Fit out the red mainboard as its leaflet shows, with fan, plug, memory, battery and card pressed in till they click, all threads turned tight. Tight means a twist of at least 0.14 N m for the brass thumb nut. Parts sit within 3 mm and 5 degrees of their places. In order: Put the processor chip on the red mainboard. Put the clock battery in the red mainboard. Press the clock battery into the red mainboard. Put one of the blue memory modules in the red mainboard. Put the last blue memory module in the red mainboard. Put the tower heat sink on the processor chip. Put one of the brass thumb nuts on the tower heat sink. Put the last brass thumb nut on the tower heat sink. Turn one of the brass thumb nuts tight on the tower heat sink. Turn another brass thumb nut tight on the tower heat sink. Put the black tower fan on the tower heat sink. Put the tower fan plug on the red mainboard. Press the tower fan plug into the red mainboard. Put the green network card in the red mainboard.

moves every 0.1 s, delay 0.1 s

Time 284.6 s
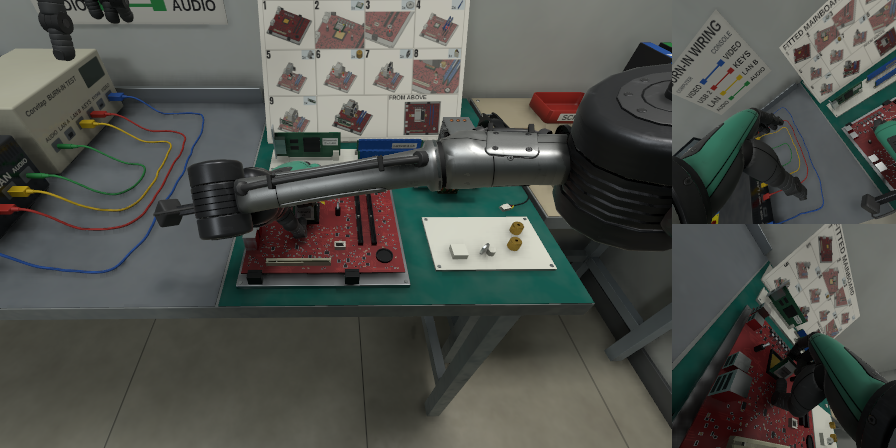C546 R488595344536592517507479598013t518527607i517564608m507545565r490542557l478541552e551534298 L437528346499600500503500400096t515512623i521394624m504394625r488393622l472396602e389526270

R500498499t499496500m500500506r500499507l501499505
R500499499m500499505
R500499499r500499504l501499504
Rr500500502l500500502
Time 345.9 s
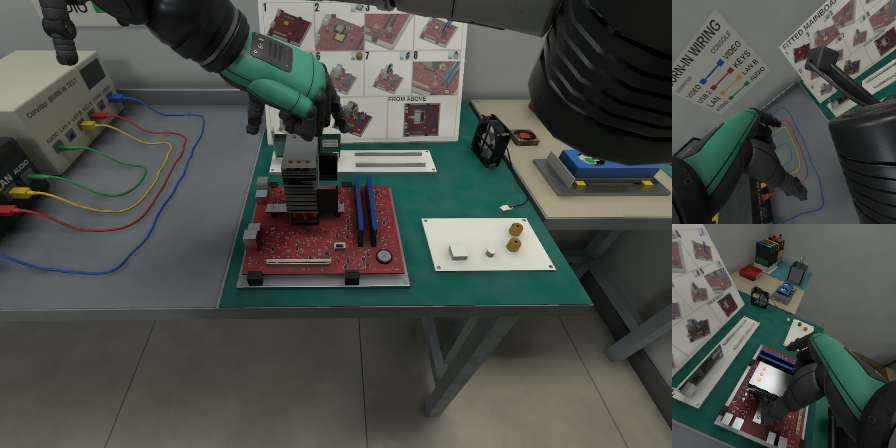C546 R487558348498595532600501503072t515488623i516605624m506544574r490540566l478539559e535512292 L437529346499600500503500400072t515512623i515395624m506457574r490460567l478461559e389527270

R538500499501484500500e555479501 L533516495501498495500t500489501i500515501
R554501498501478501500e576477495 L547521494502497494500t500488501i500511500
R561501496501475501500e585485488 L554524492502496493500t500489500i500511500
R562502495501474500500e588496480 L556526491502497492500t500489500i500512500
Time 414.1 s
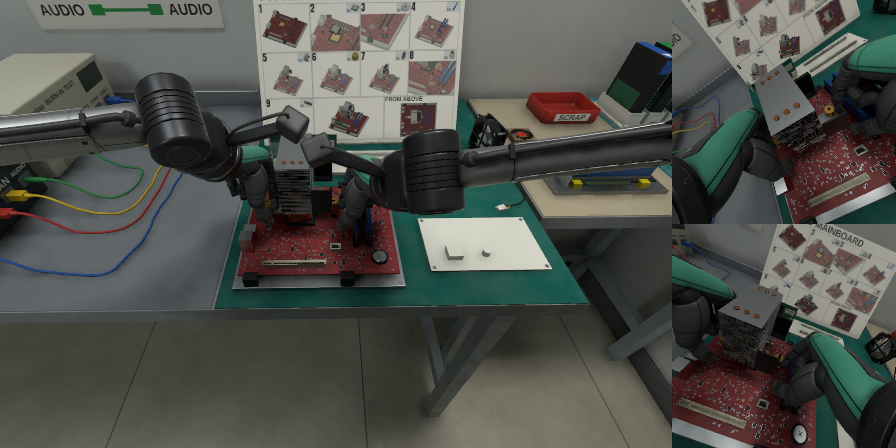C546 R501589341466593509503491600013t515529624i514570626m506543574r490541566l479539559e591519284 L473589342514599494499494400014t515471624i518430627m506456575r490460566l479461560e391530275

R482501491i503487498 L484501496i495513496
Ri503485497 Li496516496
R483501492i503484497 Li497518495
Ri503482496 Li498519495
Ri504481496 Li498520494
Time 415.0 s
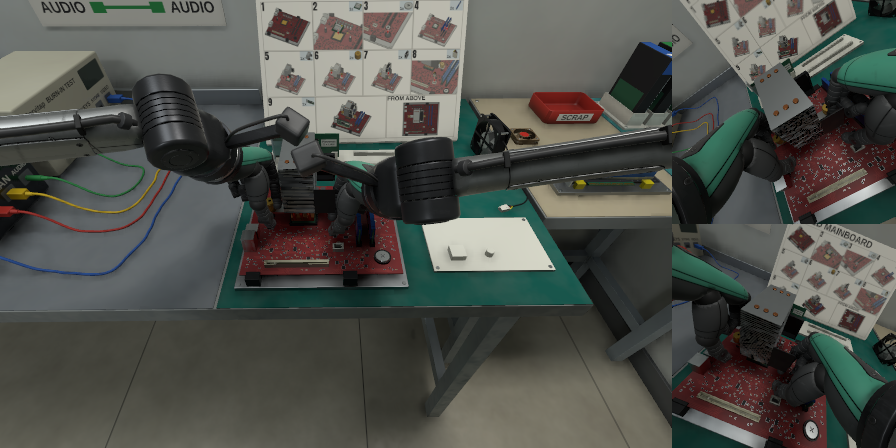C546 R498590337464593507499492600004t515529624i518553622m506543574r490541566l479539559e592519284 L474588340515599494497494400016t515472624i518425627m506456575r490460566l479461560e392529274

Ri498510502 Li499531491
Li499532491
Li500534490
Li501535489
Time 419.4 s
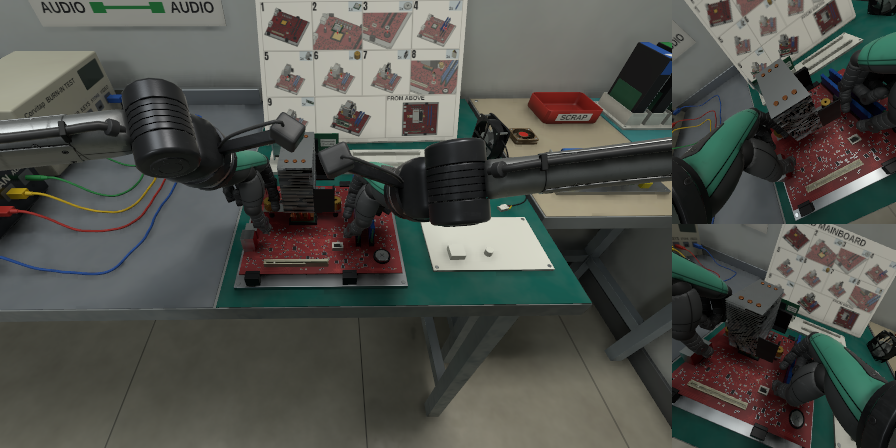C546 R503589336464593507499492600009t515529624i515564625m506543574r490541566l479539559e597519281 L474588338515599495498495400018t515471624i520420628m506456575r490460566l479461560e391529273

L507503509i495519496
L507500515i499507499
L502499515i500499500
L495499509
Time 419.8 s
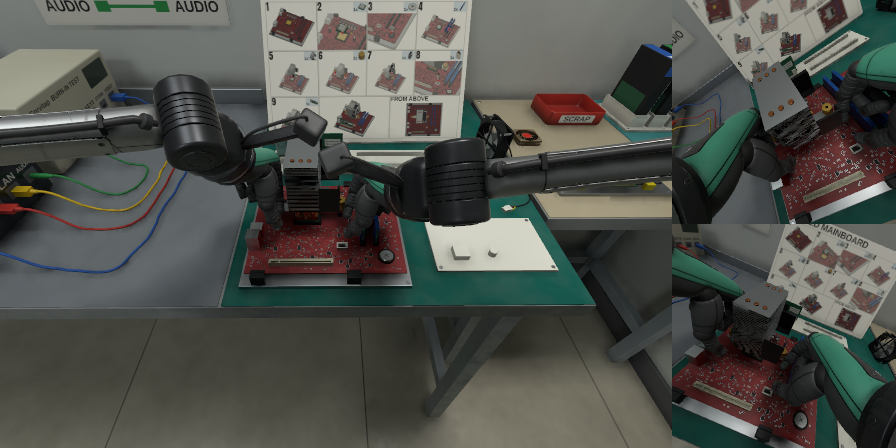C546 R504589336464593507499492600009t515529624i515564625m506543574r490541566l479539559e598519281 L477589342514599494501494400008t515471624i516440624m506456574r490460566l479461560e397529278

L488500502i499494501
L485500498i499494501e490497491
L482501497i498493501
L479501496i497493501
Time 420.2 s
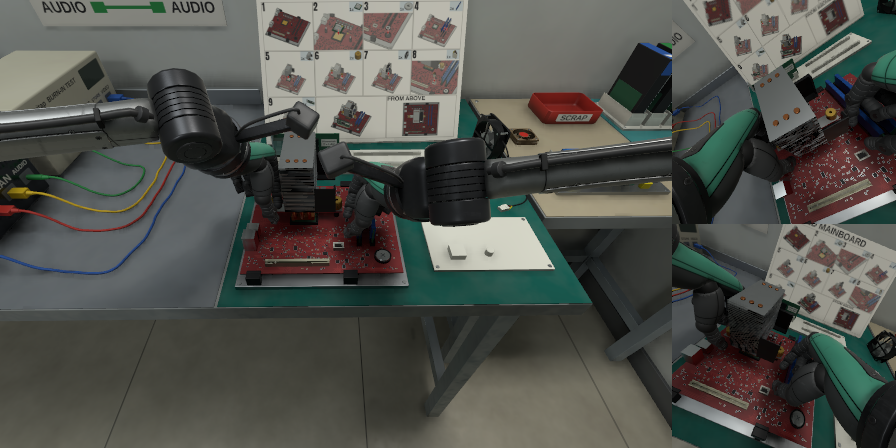C546 R503589336464593507499492600009t515529624i515564625m506543574r490541566l479539559e597519281 L475589343514599494500494400009t515471624i518437625m506456575r490460566l479461560e394529276

L479501493
L481502488
L485503488i494501500
L492504492i493507499
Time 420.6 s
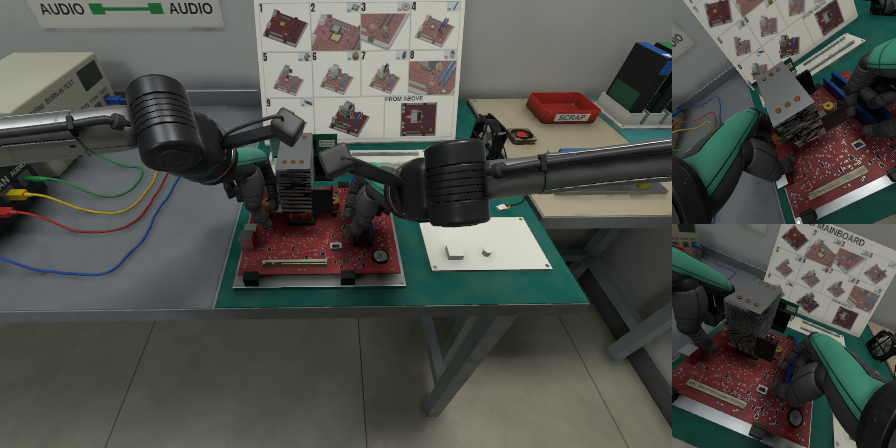C546 R503589336464593507499492600009t515529624i515564625m506543574r490541566l479539559e596519281 L473588340515599494498495400015t515471624i520426627m506456575r490460566l479461560e390529274

L499503497i492514498
L507503504i493518497
L508503506i495520496
L507500504
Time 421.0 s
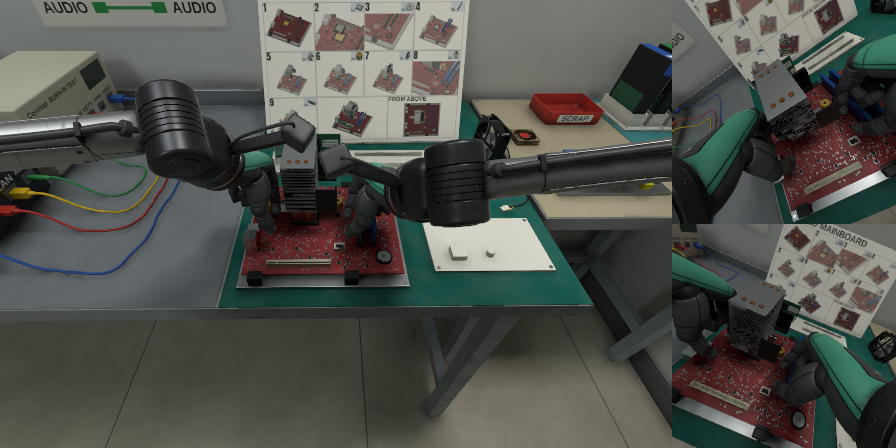C546 R504589336464593507499492600009t515529624i515564625m506543574r490541566l479539559e597519281 L475589339514599494500494400012t515471624i514432626m506456575r490460566l479461560e393530276

Li499500500
Li499496501
hold
hold
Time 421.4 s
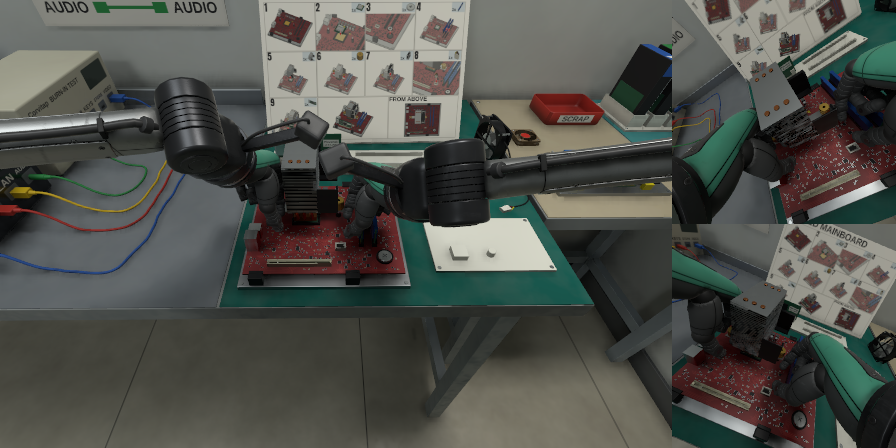C546 R504589336464593507499492600009t515529624i515564625m506543574r490541566l479539559e597519281 L477589340514599494502494400009t515471624i515437625m506456575r490460566l479461560e396530278

R500500500 Li500499500
R501500501
R503501502
R503501502
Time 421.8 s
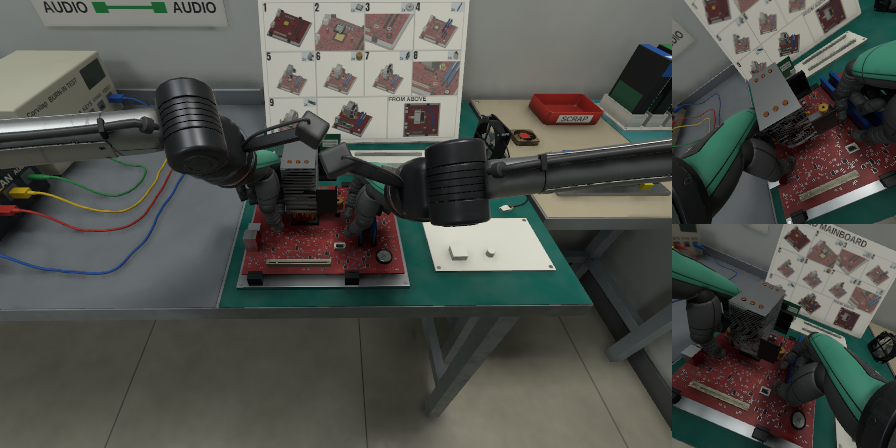C546 R504589337464593507499492600009t515529624i515564625m506543574r490541566l479539559e598519281 L477589340514599494502494400010t515471624i515436625m506456575r490460566l479461560e396530278

hold
hold
L500499500
R500500502 L499497505
R500500506 L497493510500500499500
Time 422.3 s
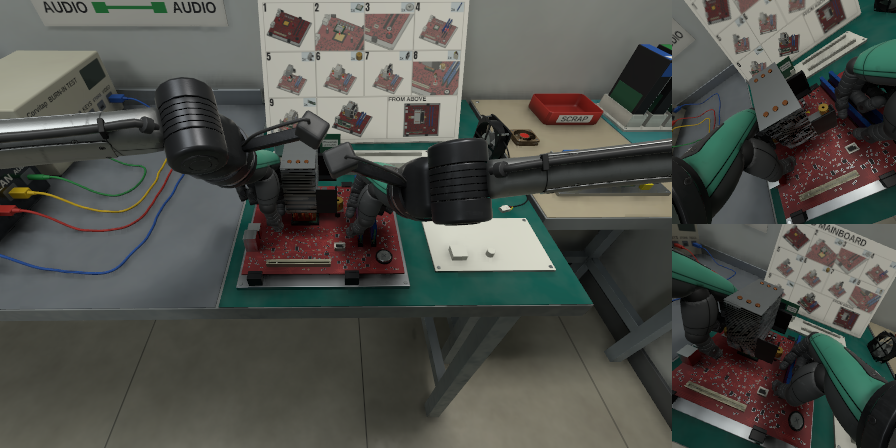C546 R505589337464593507499492600009t515529624i515564625m506543574r490541566l479539559e598519281 L477589340514599494502494400010t515471624i515436625m506456575r490460566l479461560e396530278

R500499509 L492488511502500495500e492497493
R500499511 L486484508504500489500e482499483
R499499509 L480484506506500482500
R498499506 L477486506508501476500
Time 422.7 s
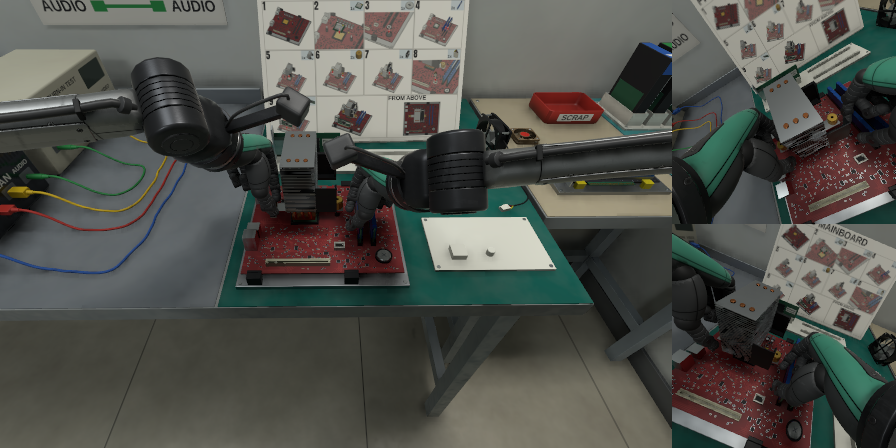C546 R505589341464593507499492600010t515529624i515564625m506543574r490541566l479539559e597519282 L474584344521598496501496400010t515471624i515436625m506456575r490460566l479461560e392529274

R495500503 L477489507509501474500
R491500501 L480490507508500477500
R488499498 L488494504505500486500
R484499496i500502501 L496498501502500494500
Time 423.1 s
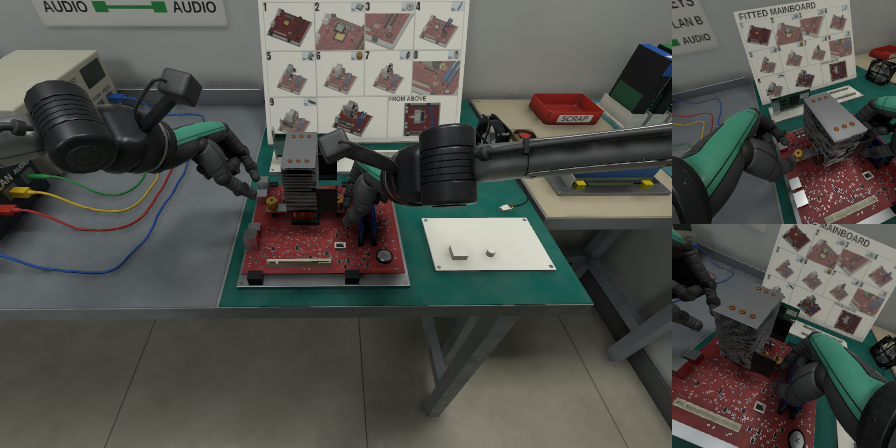C546 R503589343465593507499492600009t515529624i515563625m506543574r490541566l479539559e595519283 L467579347553585507501508400010t515471624i515436625m506456575r490460566l479461560e381535260

R481499493i500502501e488498507
R479499490e489497506
R479499485e492498504
R481500482
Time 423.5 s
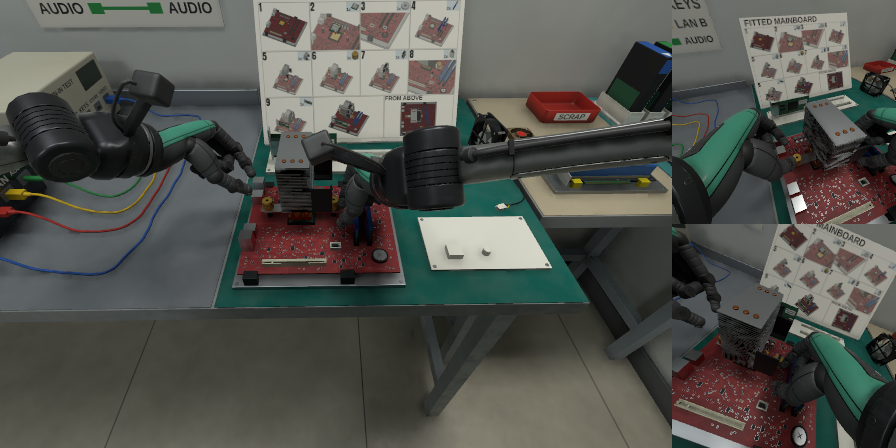C546 R501589341466594509502492600011t515529624i514567626m506543574r490541566l479539559e591518285 L465578348557582509501510400010t515471624i515436625m506456575r490460566l479461560e378536258

R487500484i502494499
R494500489i503487499 L496501500
R501500497i503483498
R514501508i500495499
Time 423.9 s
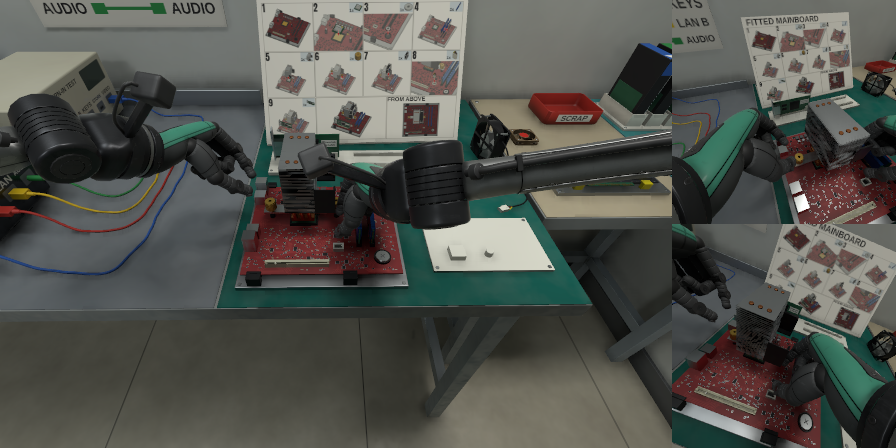C546 R500589336465593508501491600012t515529624i515568626m506543574r490541566l479539559e594519284 L466578348557582509501509400010t515471624i515436625m506456575r490460566l479461560e379536258

R514500515i499501500
R506499517
R496499511
R489499504e490495506
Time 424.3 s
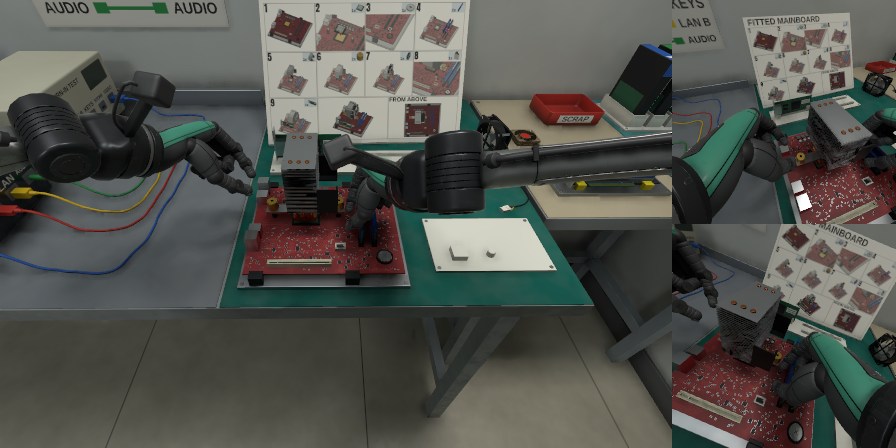C546 R504589342464593507499492600009t515529624i515564625m506543574r490541566l479539559e596520282 L466578348557582509501510400010t515471624i515436625m506456575r490460566l479461560e379536258

R487499499e490495506
R484499495i500502500
R481499493i500502500
R478499490
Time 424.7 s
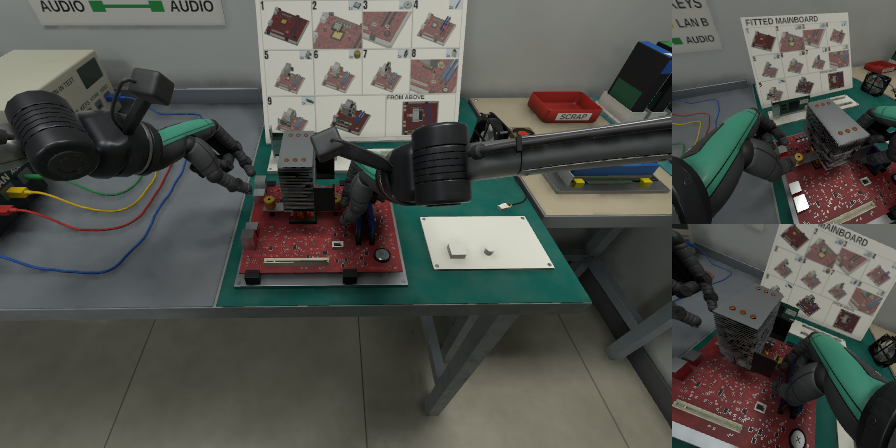C546 R502589342465593508501492600009t515529624i515564625m506543574r490541566l479539559e593518284 L465578348557582509501510400010t515471624i515436625m506456575r490460566l479461560e378536258

R479499485
R480499481
R487499484i502493499
R494499489i503486498
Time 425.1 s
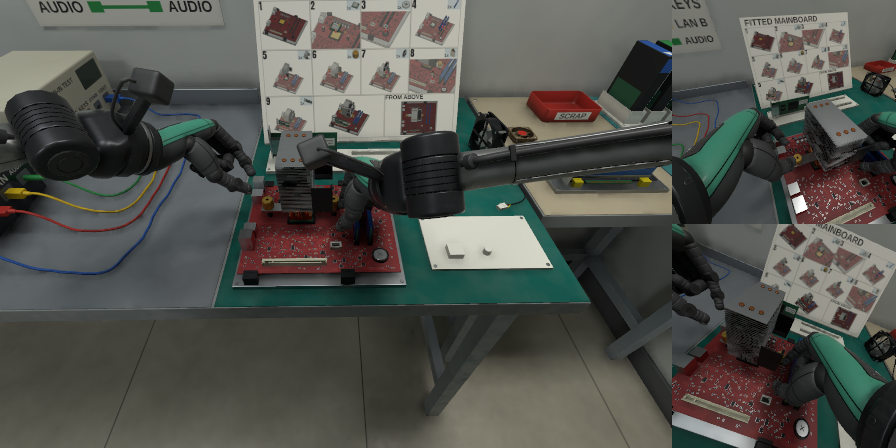C546 R501589338466594509504492600016t515529624i513576626m506543574r490541566l479539559e592518284 L465578348557582509501509400010t515471624i515436625m506456575r490460566l479461560e378536258

R502499497i503482498
R514501507i500495499e510499492
R514498513i499501500
R507493515500499501500i499503501
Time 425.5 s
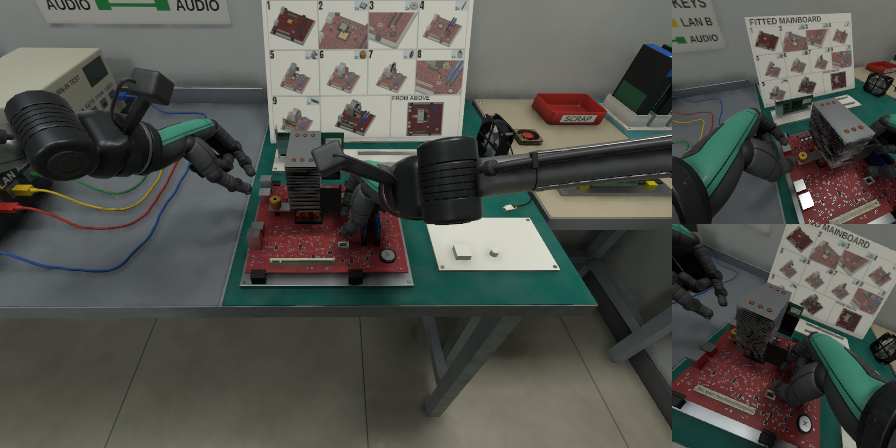C546 R504589338465593508499492600008t515529624i516562625m506543574r490541566l479539559e597519282 L466578348557581509502510400010t515471624i515436625m506456575r490460566l479461560e380536258

R503486514500499506500
R503479512499499511500
R508478512499499516500
R510480512500498519500
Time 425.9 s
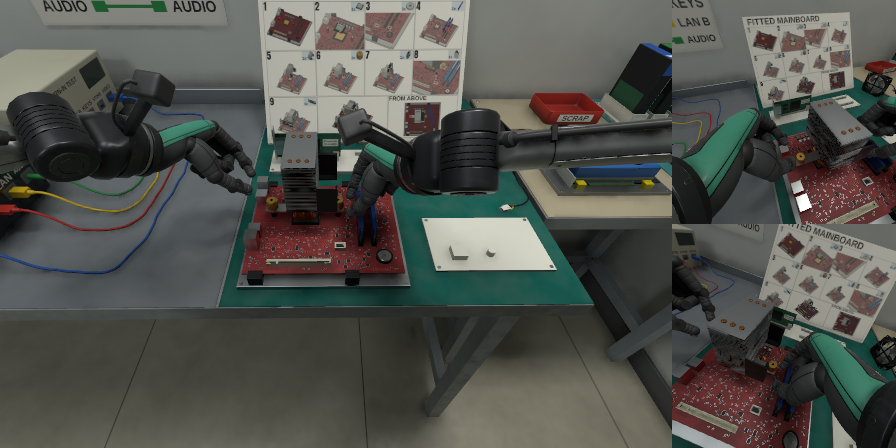C546 R505584343457590506499492600010t515529624i515565626m506543574r490541566l479539559e600519280 L466578348557582509501509400010t515471624i515436625m506456575r490460566l479461560e380536258

R507489507500499513500
R502496502
R499499500
hold
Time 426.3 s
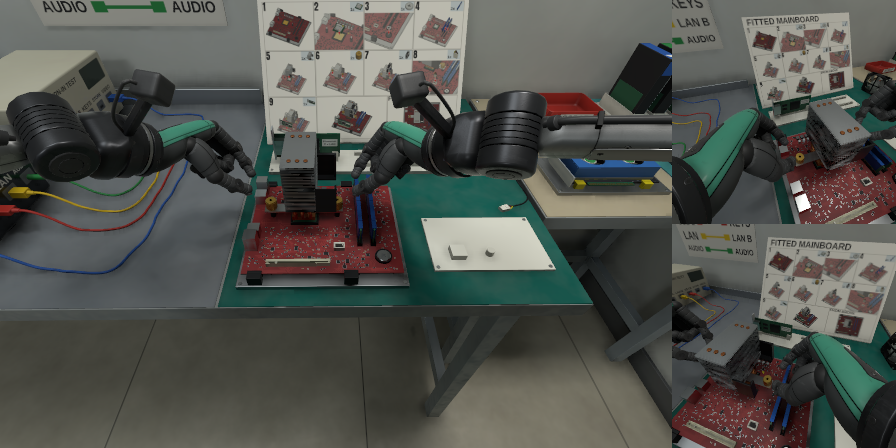C546 R507578347441581506499492600010t515529624i515565626m506543574r490541566l479539559e605522275 L466578348557582509501509400010t515471624i515436625m506456575r490460566l479461560e379536258

hold
hold
R508485499500499499500t500494501i500505500e504488493 L494485495500500502500
R518470499500499498500t500489501i500511500 L485470490500500505500
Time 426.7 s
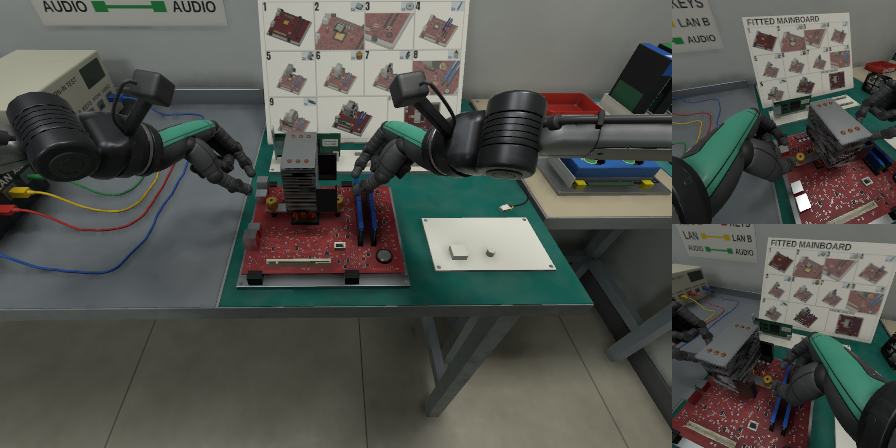C546 R507578347442581505499492600010t515529624i515565626m506543574r490541566l479539559e606520274 L465578348557582508501509400010t515471624i515436625m506456575r490460566l479461560e379535257

R533463498499498496500t500484500i500516500 L473462481500501509500
R545465498498497494500t500483500i500517500 L464464474500501512500
R550465499498497493500t500482500i500517500 L460465472500501513500
R550467498498497493500t500482500i500517500 L459466472500501513500
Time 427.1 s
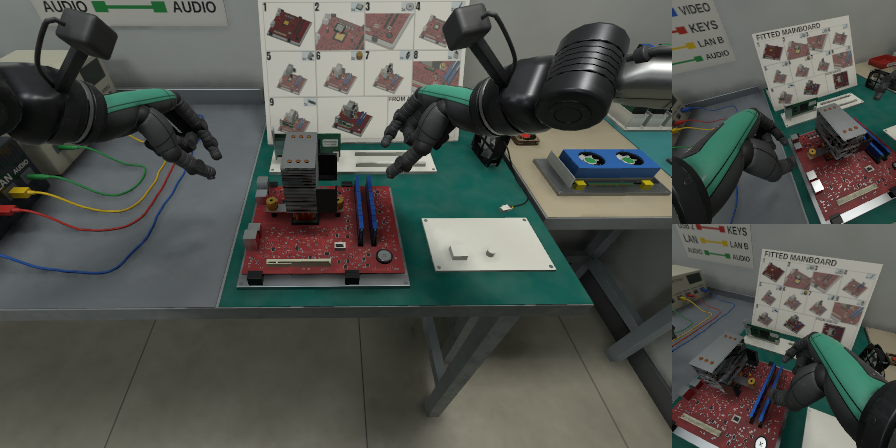C546 R520565347446584503496493600034t515513625i515581626m506543574r490541566l479539559e612516266 L455565341547588509500510401010t515471624i515436625m506456575r490460566l479461560e375532249

R550467498498496493500t500482499i500517499 L458466472500502513500
R551466498498496493500i500511498e511501479 L458466472499502514500
R551465498498497493500e508500483 L458466472499501514500
R550467498498497493500e505499488 L459467473500501513500
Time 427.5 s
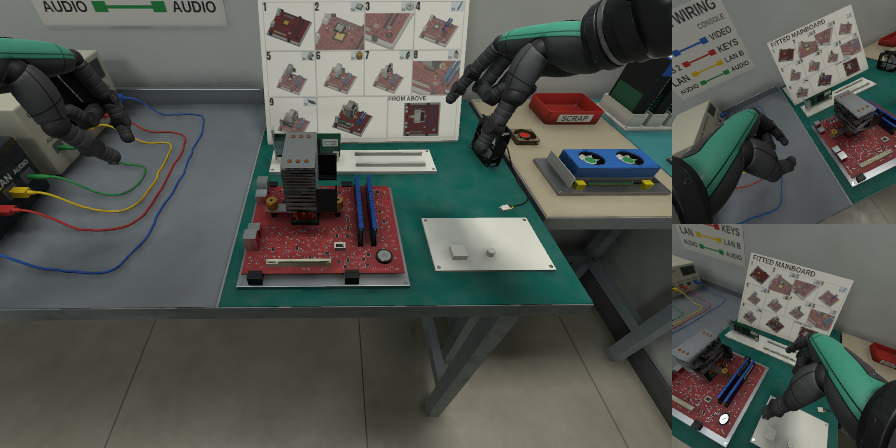C546 R545549346455589499489496599067t515491624i515603624m506543574r490541566l479539559e619517253 L434548328527596508496510401010t515471624i515436625m506456575r490460566l479461560e371531232

R545470499498497494500e503498491 L462470475500501512500
R539473499499497495500 L467473479499501511500
R528482499499498495500 L476481485499501508500
R518488500 L485487490499501505500
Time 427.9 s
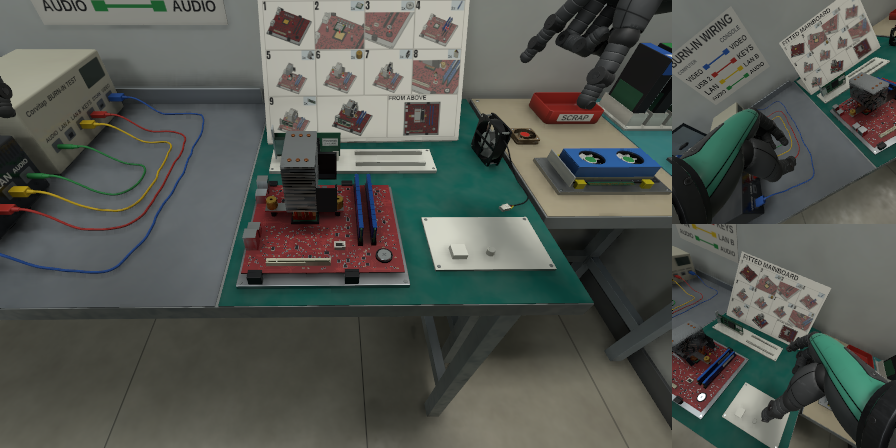C546 R561538345462592496485499599069t515490624i515604624m506543574r490541566l479539559e620516250 L419537318512599509494509401010t515471624i515436625m506456575r490460566l479461560e370531227

R509494500 L492494495
L497498499500500501500
hold
hold
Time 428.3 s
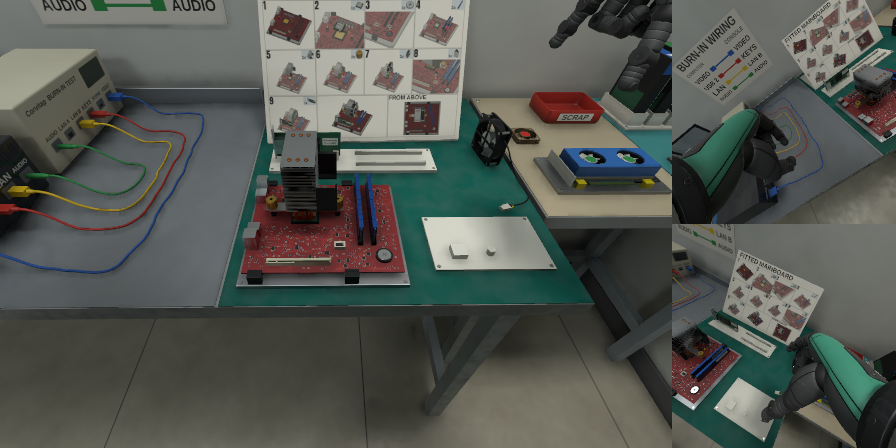C546 R566534345464593495484499599069t515490624i515604624m506543574r490541566l479539559e620516250 L415534316508599508493509401010t515471624i515436625m506456575r490460566l479461560e370531226

hold
B502497500
B508487499
B516476498
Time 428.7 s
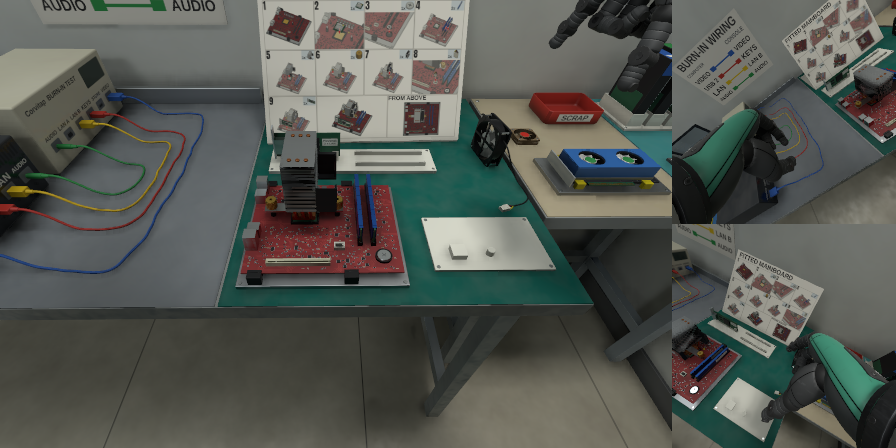C546 R567534345465593495485499599069t515490624i515604624m506543574r490541566l479539559e620516250 L415534316508599508493509401010t515471624i515436625m506456575r490460566l479461560e371531226

B520470498
B517474499
B508486500
hold
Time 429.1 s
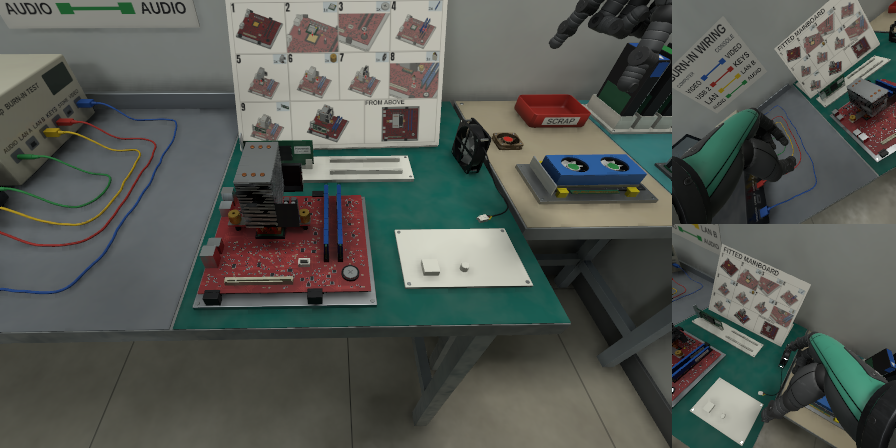C546 R566536345464593494485500599069t515490624i515604624m506543574r490541566l479539559e617516248 L415534316507599507493508401010t515471624i515436625m506456575r490460566l479461560e368531224

hold
R495496497
hold
R505504503499500500500 L505500503
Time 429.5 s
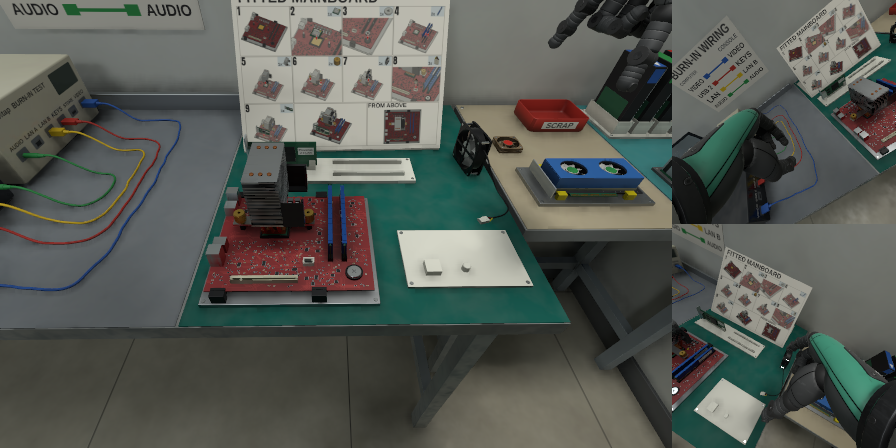C546 R566534345465593495485499599069t515490624i515604624m506543574r490541566l479539559e621516250 L415534316508599508493509401010t515471624i515436625m506456575r490460566l479461560e371531226

hold
hold
hold
R499499500
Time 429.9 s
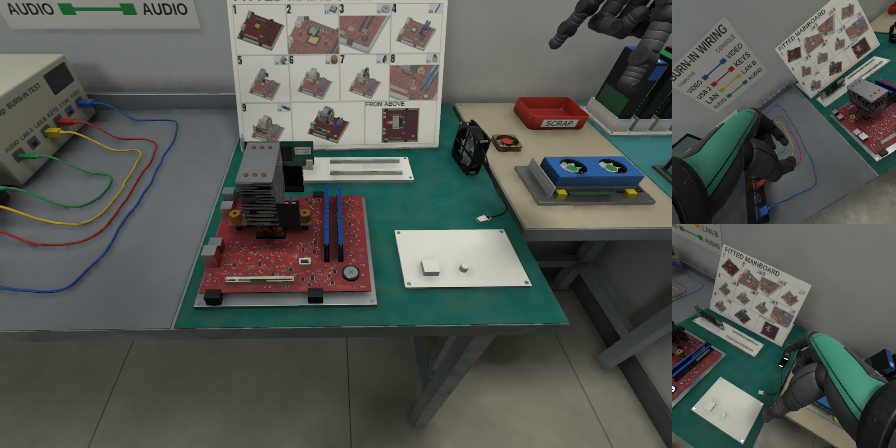C546 R566534345465593495484500599069t515490624i515604624m506543574r490541566l479539559e620516250 L415534316508599508493509401010t515471624i515436625m506456575r490460566l479461560e370531226

hold
R501500500
hold
R501506507
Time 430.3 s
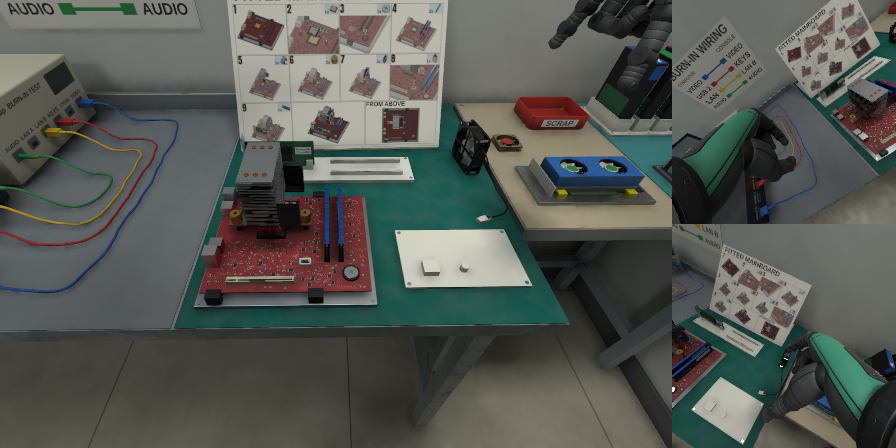C546 R566535345465593494484500599069t515490624i515604624m506543574r490541566l479539559e620516250 L415534316508599508493509401010t515471624i515436625m506456575r490460566l479461560e370531226

R502517523
R503527537
R504533546
R504536549e480499534
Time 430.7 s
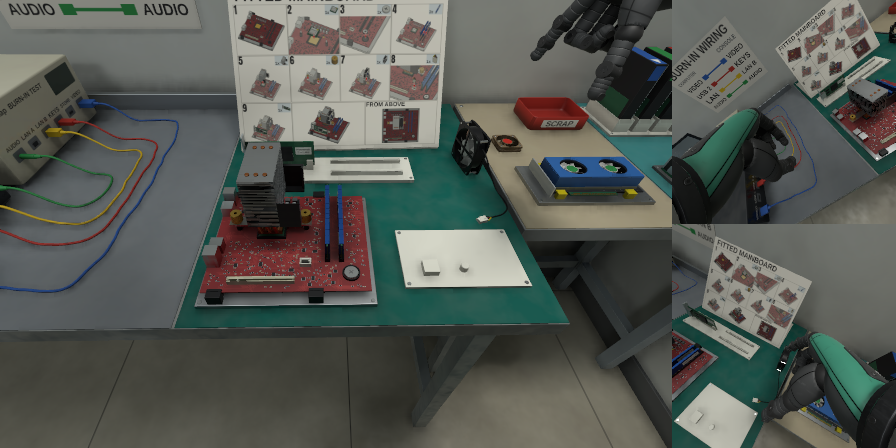C546 R568545358465593494484501599069t515490624i515604624m506543574r490541566l479539559e616515259 L415534316508599508493509401010t515471624i515436625m506456575r490460566l479461560e370531226

R503537550
R503536550
R503536550
R503536546502500499500
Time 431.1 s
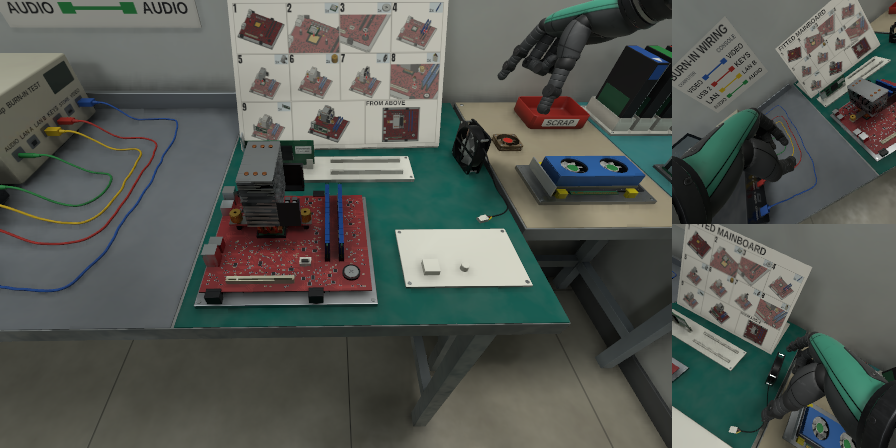C546 R569558377464593493484501599069t515490624i515604624m506543574r490541566l479539559e607517272 L415533316508599508493509401010t515471624i515436625m506456575r490460566l479461560e370531226

R500535538
R497530525
R495522511e487509511
R496513503
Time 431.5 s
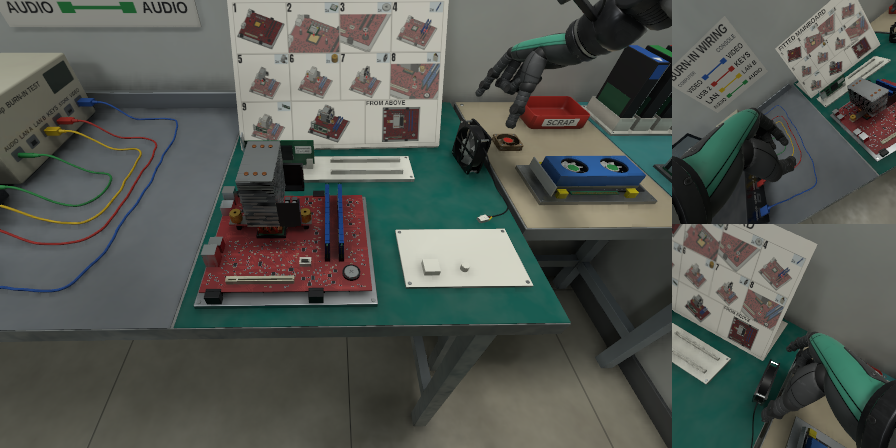C546 R568574391465594494484500599069t515490624i515604624m506543574r490541566l479539559e593526286 L415534316508599508493509401010t515471624i515436625m506456575r490460566l479461560e370531225

R498505500
hold
R501500500
hold
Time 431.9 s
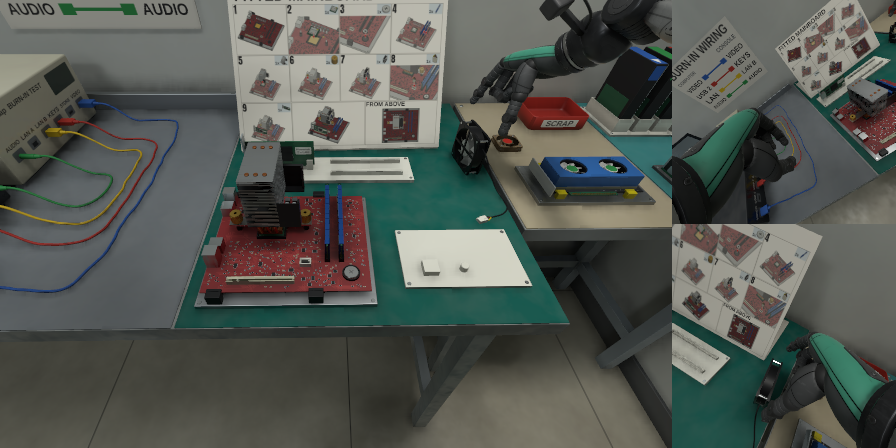C546 R568575391465594495485500599069t515490624i515604624m506543574r490541566l479539559e593527286 L415534316508599508493509401010t515471624i515436625m506456575r490460566l479461560e370531226

hold
R496509500
R493519500
R493522500
R494518501500501501500
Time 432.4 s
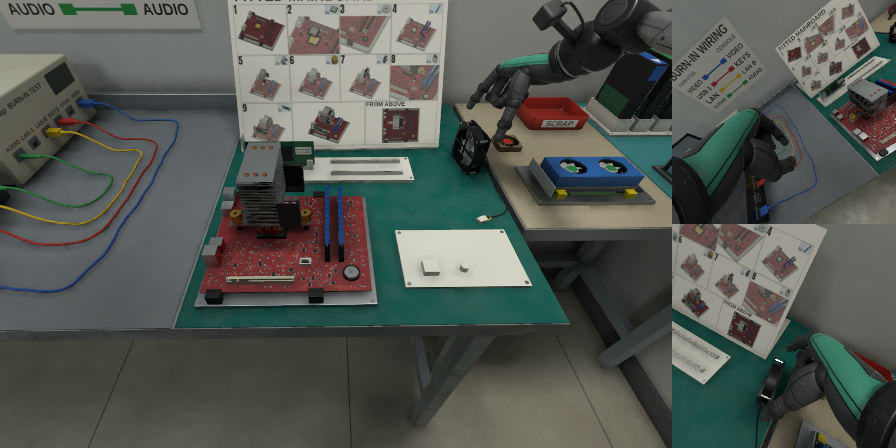C546 R566579391465594495485500599069t515490624i515604624m506543574r490541566l479539559e593528287 L415534316508599508493509401010t515471624i515436625m506456575r490460566l479461560e370531226

R496510500
R499503500500500500500
hold
hold
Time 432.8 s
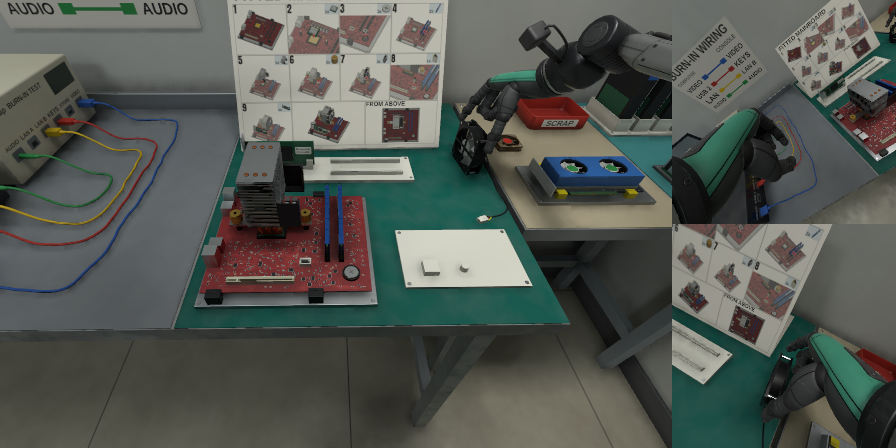C546 R565584391465593495485500599069t515490624i515604624m506543574r490541566l479539559e592531287 L415534316508599508493509401010t515471624i515436625m506456575r490460566l479461560e370531226

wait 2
Rt500507501i500491501
hold
Rt500506501i500492501
Rt500504500i500494500
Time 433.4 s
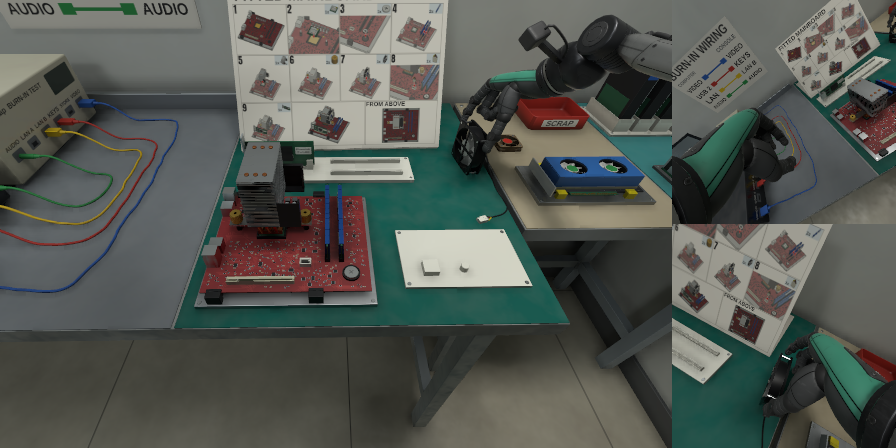C546 R565584391465593495485500599058t515496625i515595625m506543574r490541566l479539559e592531287 L415534316508599508493509401010t515471624i515436625m506456575r490460566l479461560e370531226

Ri500494500
Rt500503500i500495500
Rt500505501i500494501
Rt500521501i501479500m500500498r500500497l500500498
Rt501534498i502467496m500500497
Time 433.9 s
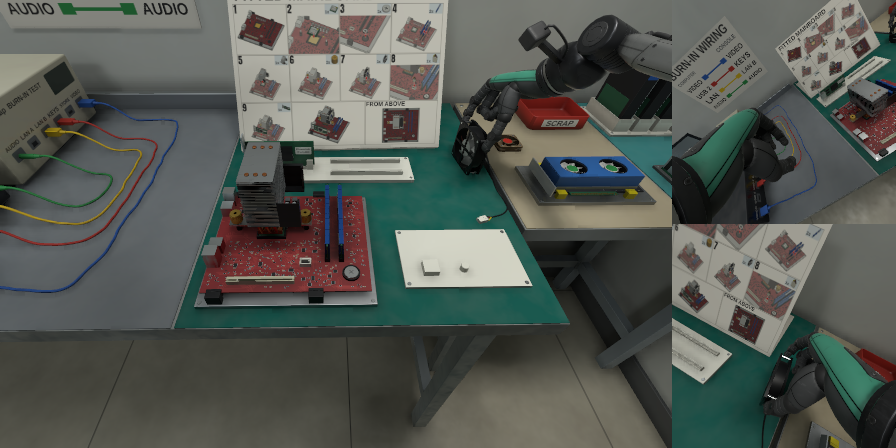C546 R565584391465593495485500599053t515498625i515590626m506543574r490541566l479539559e592531287 L415534316508599508493509401010t515471624i515436625m506456575r490460566l479461560e370531226

Rt502538497i503464494m500500497r500500497l501500497
Rm500500497r500500497
Rm500500497r500500497l501501498
Ri503464494m500500497r500500497l500500498
Rm500500497r500500497l500500498
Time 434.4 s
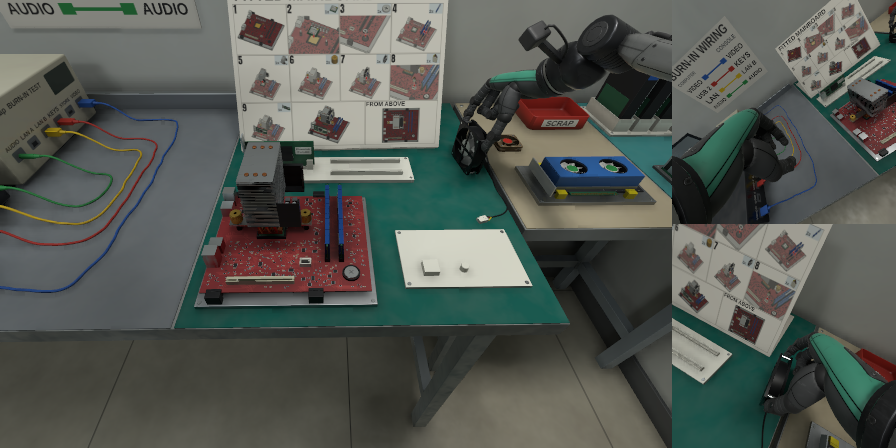C546 R565584391465593495485500599051t515500625i515588626m506543569r490541561l479539556e592531287 L415534316508599508493509401010t515471624i515436625m506456575r490460566l479461560e370531226

hold
Rm500500497r500501497l500501498
hold
hold
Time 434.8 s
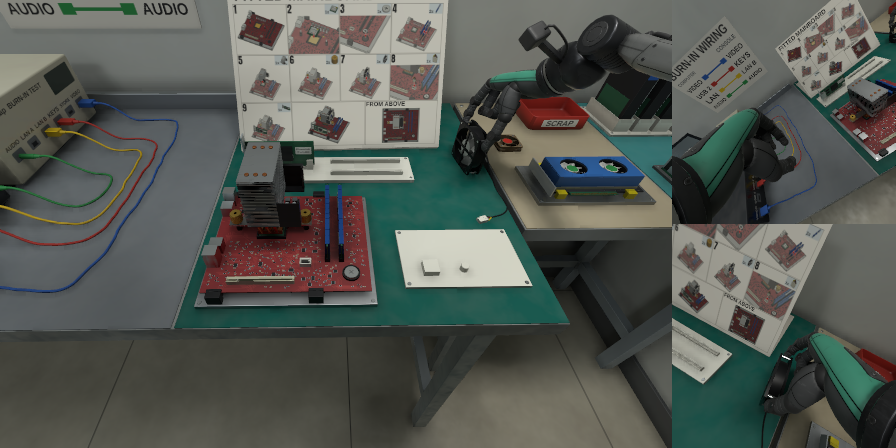C546 R565584391465593495485500599051t515500625i515588626m506543565r490541558l479540553e592531287 L415534316508599508493509401010t515471624i515436625m506456575r490460566l479461560e370531226

R500491499m500501498r499501499l500501499
R500478499
R501465500
R501457499m500501499r500501499l500501499e497480499
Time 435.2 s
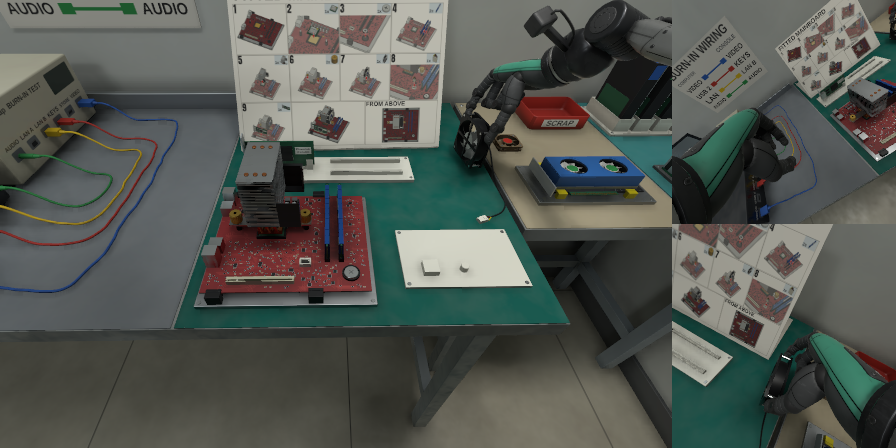C546 R565576391465593495485500599051t515500625i515588626m506544563r490542557l478541552e593527286 L415534316508599508493509401010t515471624i515436625m506456575r490460566l479461560e370531226

R500454499e495478499
R500453499
R500454499
R501453499500501500500
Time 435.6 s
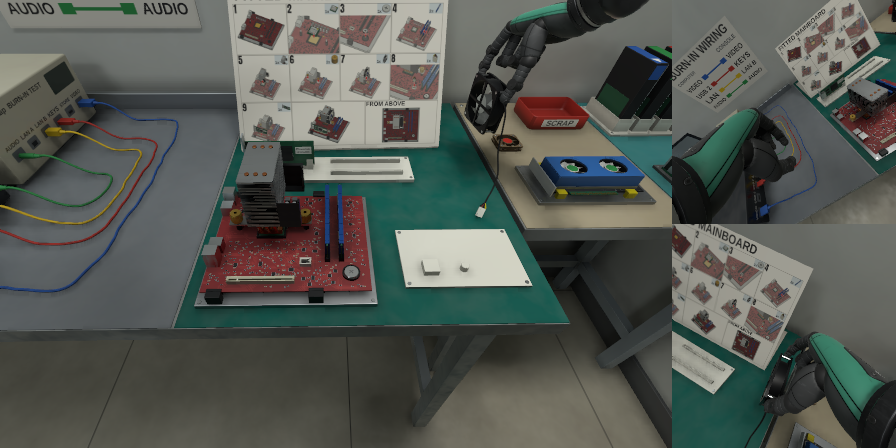C546 R565559391465593495485500599051t515500625i515588626m506545562r490543556l478542551e591521286 L415534316508599508493509401010t515471624i515436625m506456575r490460566l479461560e370531226

R501455494
R501456489
R501458481e510479486
R501460471e521476477
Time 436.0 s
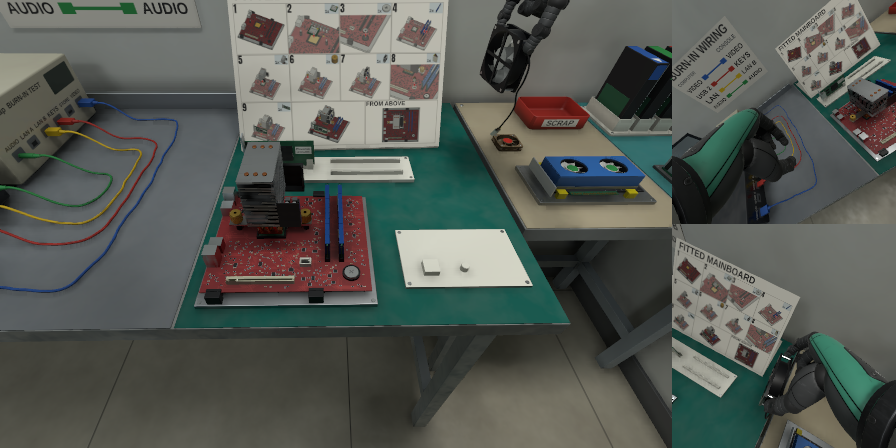C546 R566540388465593495486500599051t515500625i515588626m506545562r490543556l478542551e589514285 L415534316508599508493509401010t515471624i515436625m506456575r490460566l479461560e370531226

R501462461
R502463453
R502465450
R501466450499499501500
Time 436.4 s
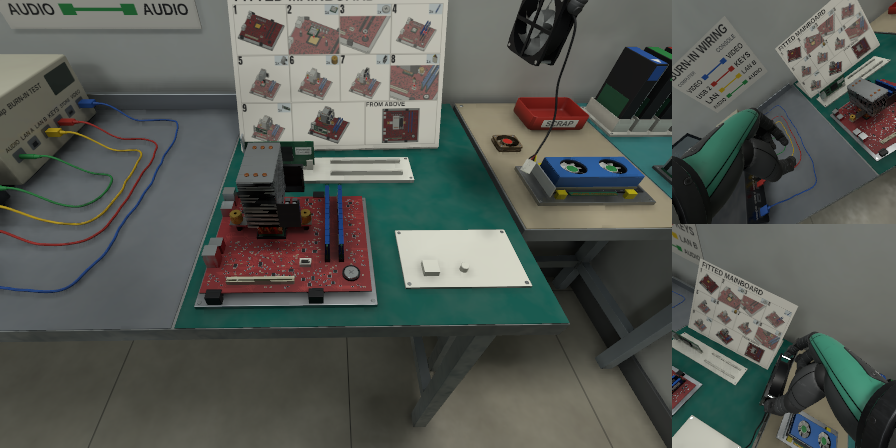C546 R566524371465594496486499599051t515500625i515588626m506545562r490543556l478542551e601505273 L415534316508599508493509401010t515471624i515436625m506456575r490460566l479461560e370531226

R500469454e519494471
R500473460e514494475
R500478467e510498482
R500481473e508503489
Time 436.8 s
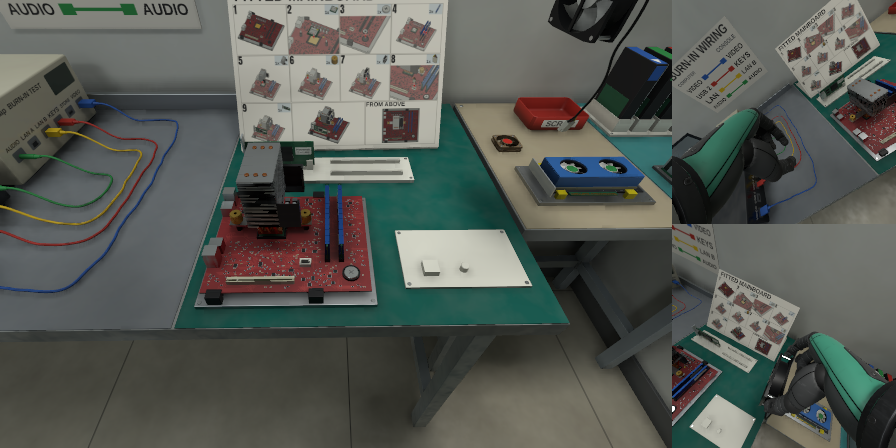C546 R566511352465593495485499599051t515500625i515588626m506545562r490543556l478542551e610503260 L415534316508599508493509401010t515471624i515436625m506456575r490460566l479461560e370531226

R500486480e506505494
R500490486e504504497
R500494491
hold
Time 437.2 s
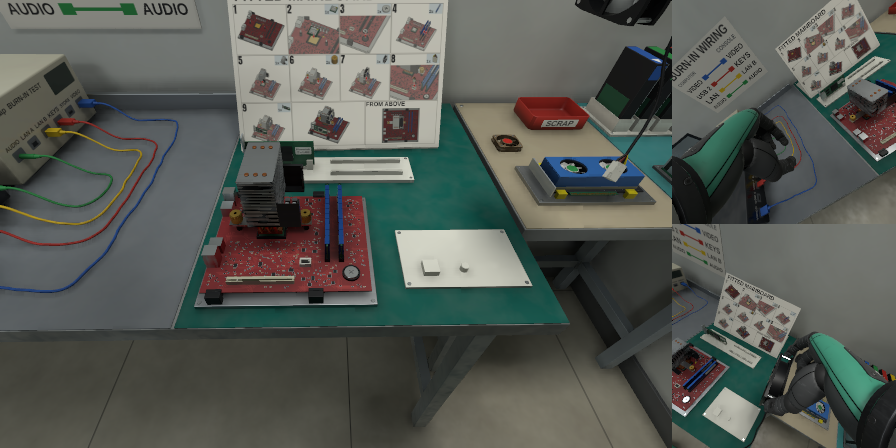C546 R566506344465593495485499599051t515500625i515588626m506545562r490543556l478542551e613504256 L415534316508599508493509401010t515471624i515436625m506456575r490460566l479461560e370531226

hold
hold
hold
B496507499
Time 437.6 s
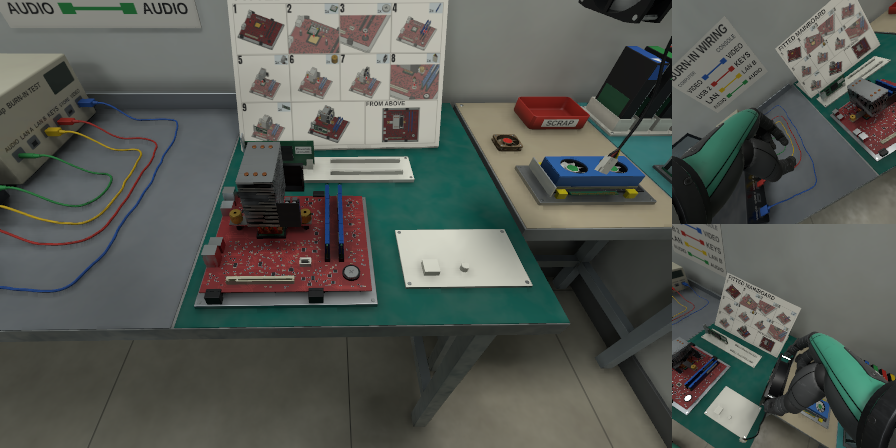C546 R566506344465593495485500599051t515500625i515588626m506545562r490543556l478542551e613505256 L415534316508599508493509401010t515471624i515436625m506456575r490460566l479461560e370531226

B491517498
B486526497
B484529497
B486527498
